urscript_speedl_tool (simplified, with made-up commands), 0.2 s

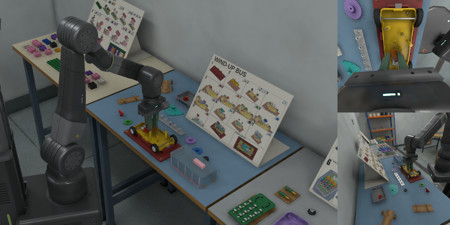R -61 1118 1529, 0 100 0, -72 0 -70, 21. Base. Camera 1980, 0 57 82, 100 0 0

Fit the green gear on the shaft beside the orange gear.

speedl(in_tool([-0.001, 0.002, -0.101, 0.00, 0.00, 0.00]), a=5)
rq_move(207)
set_base([0.000, 0.000, 0.00])
